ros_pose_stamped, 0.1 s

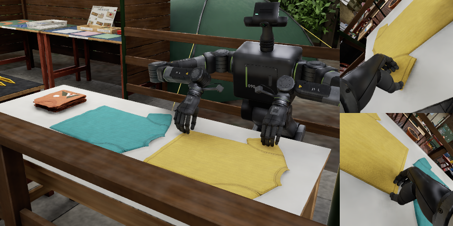R 522 -149 19, 1 0 -100, 100 0 1, 30, tips 15 25 124, 21 69 126, 4 70 126, -12 70 122, -28 72 109. L 439 155 17, 0 0 -100, -100 1 0, 40, tips 15 -19 124, 21 -74 125, 4 -74 125, -12 -75 122, -27 -77 109. Base. Camera 1666 494 600, -78 -51 -36, -55 84 1
right_pose: {position: {x: 0.5221, y: -0.1488, z: 0.0187}, orientation: {x: 0.707, y: 0.707, z: 0.002, w: 0.002}}
right_gripper: {position: 0.0297}
right_thumb: {thumb_x: 0.0153, thumb_y: 0.0248, thumb_z: 0.1241}
right_index: {index_x: 0.0208, index_y: 0.0692, index_z: 0.1255}
right_middle: {middle_x: 0.0042, middle_y: 0.0698, middle_z: 0.1257}
right_ring: {ring_x: -0.0122, ring_y: 0.0703, ring_z: 0.1216}
right_little: {little_x: -0.0279, little_y: 0.0722, little_z: 0.1091}
left_pose: {position: {x: 0.4391, y: 0.1554, z: 0.0170}, orientation: {x: -0.704, y: 0.710, z: 0.001, w: 0.001}}
left_gripper: {position: 0.0398}
left_thumb: {thumb_x: 0.0146, thumb_y: -0.0192, thumb_z: 0.1244}
left_index: {index_x: 0.0208, index_y: -0.0741, index_z: 0.1251}
left_middle: {middle_x: 0.0042, middle_y: -0.0740, middle_z: 0.1252}
left_ring: {ring_x: -0.0123, ring_y: -0.0748, ring_z: 0.1216}
left_little: {little_x: -0.0273, little_y: -0.0771, little_z: 0.1094}
base: {forward: 0.0000, left: 0.0000, turn_left: 0.000}

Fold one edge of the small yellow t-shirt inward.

right_pose: {position: {x: 0.5219, y: -0.1486, z: 0.0155}, orientation: {x: 0.707, y: 0.707, z: 0.002, w: 0.001}}
right_gripper: {position: 0.0300}
right_thumb: {thumb_x: 0.0154, thumb_y: 0.0245, thumb_z: 0.1242}
right_index: {index_x: 0.0207, index_y: 0.0694, index_z: 0.1256}
right_middle: {middle_x: 0.0043, middle_y: 0.0701, middle_z: 0.1249}
right_ring: {ring_x: -0.0122, ring_y: 0.0711, ring_z: 0.1217}
right_little: {little_x: -0.0278, little_y: 0.0729, little_z: 0.1091}
left_pose: {position: {x: 0.4389, y: 0.1557, z: 0.0141}, orientation: {x: -0.704, y: 0.710, z: 0.001, w: 0.002}}
left_gripper: {position: 0.0400}
left_thumb: {thumb_x: 0.0149, thumb_y: -0.0198, thumb_z: 0.1244}
left_index: {index_x: 0.0208, index_y: -0.0740, index_z: 0.1253}
left_middle: {middle_x: 0.0042, middle_y: -0.0741, middle_z: 0.1253}
left_ring: {ring_x: -0.0123, ring_y: -0.0754, ring_z: 0.1215}
base: {forward: -0.0001, left: 0.0000, turn_left: 0.000}
